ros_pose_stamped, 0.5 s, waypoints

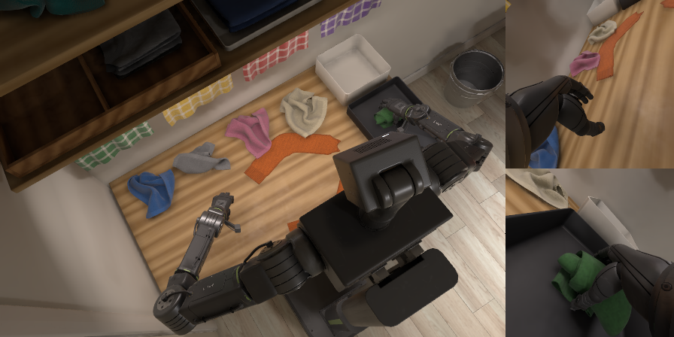R 423 -492 830, 17 1 -99, 98 3 17, 75, tips 13 -4 105, 18 84 106, 3 83 106, -11 83 103, -23 84 88. L 395 242 937, 1 0 -100, -76 64 -1, 47, tips 13 -9 104, 18 -68 106, 3 -69 106, -11 -69 102, -23 -70 92. Base. Camera -42 253 2288, 36 -11 -93, -51 -85 -10
right_pose: {position: {x: 0.4228, y: -0.4920, z: 0.8297}, orientation: {x: 0.693, y: 0.716, z: 0.062, w: 0.059}}
right_gripper: {position: 0.0745}
right_thumb: {thumb_x: 0.0127, thumb_y: -0.0041, thumb_z: 0.1046}
right_index: {index_x: 0.0177, index_y: 0.0836, index_z: 0.1056}
right_middle: {middle_x: 0.0031, middle_y: 0.0825, middle_z: 0.1058}
right_ring: {ring_x: -0.0110, ring_y: 0.0832, ring_z: 0.1025}
right_little: {little_x: -0.0232, little_y: 0.0839, little_z: 0.0880}
left_pose: {position: {x: 0.3954, y: 0.2423, z: 0.9366}, orientation: {x: -0.422, y: 0.907, z: -0.001, w: 0.004}}
left_gripper: {position: 0.0466}
left_thumb: {thumb_x: 0.0126, thumb_y: -0.0094, thumb_z: 0.1040}
left_index: {index_x: 0.0177, index_y: -0.0684, index_z: 0.1056}
left_middle: {middle_x: 0.0035, middle_y: -0.0687, middle_z: 0.1058}
left_ring: {ring_x: -0.0109, ring_y: -0.0686, ring_z: 0.1019}
left_little: {little_x: -0.0231, little_y: -0.0700, little_z: 0.0917}
base: {forward: 0.0000, left: 0.0000, turn_left: 0.000}

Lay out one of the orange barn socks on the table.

right_pose: {position: {x: 0.4191, y: -0.4926, z: 0.8304}, orientation: {x: 0.693, y: 0.717, z: 0.056, w: 0.055}}
right_gripper: {position: 0.0806}
right_thumb: {thumb_x: 0.0126, thumb_y: -0.0102, thumb_z: 0.1034}
right_index: {index_x: 0.0177, index_y: 0.0891, index_z: 0.1044}
right_middle: {middle_x: 0.0031, middle_y: 0.0897, middle_z: 0.1056}
right_ring: {ring_x: -0.0110, ring_y: 0.0904, ring_z: 0.1025}
right_little: {little_x: -0.0239, little_y: 0.0879, little_z: 0.0859}
left_pose: {position: {x: 0.3952, y: 0.2425, z: 0.9366}, orientation: {x: -0.422, y: 0.907, z: -0.002, w: 0.004}}
left_thumb: {thumb_x: 0.0125, thumb_y: -0.0092, thumb_z: 0.1040}
left_index: {index_x: 0.0177, index_y: -0.0686, index_z: 0.1056}
left_middle: {middle_x: 0.0035, middle_y: -0.0688, middle_z: 0.1057}
left_ring: {ring_x: -0.0109, ring_y: -0.0688, ring_z: 0.1019}
left_little: {little_x: -0.0231, little_y: -0.0695, little_z: 0.0917}
base: {forward: 0.0000, left: -0.0002, turn_left: 0.000}
